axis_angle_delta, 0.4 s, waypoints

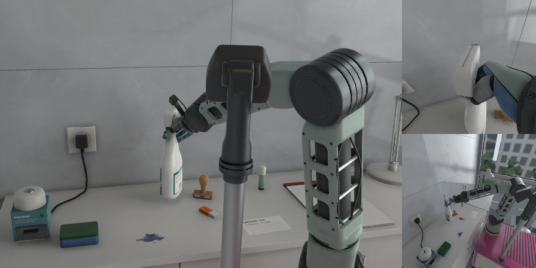R 731 223 1012, 39 63 -67, 86 -52 1, 10, tips 11 28 103, 17 46 104, 3 55 104, -11 62 102, -23 54 91. Camera -467 427 1441, 91 -24 -33, -24 -97 2

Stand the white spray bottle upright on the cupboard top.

position: 0.6 -0.1 -0.2; rotation: 0.18 0.38 0.91 0.3; gripper: 0.0; thumb: 0.1 3.0 -1.4; index: 0.0 -1.0 -0.4; middle: 0.0 -0.9 -0.4; ring: 0.0 -0.6 -0.1; little: 0.2 -0.3 0.0
